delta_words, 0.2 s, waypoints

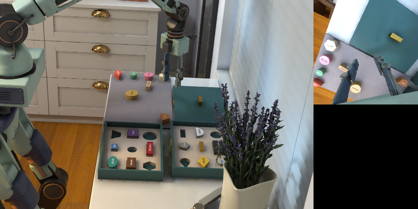R 109 933 1789, 0 100 0, 70 0 -72, 52. Base. Camera 1015, 3 51 86, 100 -5 0

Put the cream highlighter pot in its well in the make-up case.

R left 10 away 50 cw 2 B500500500
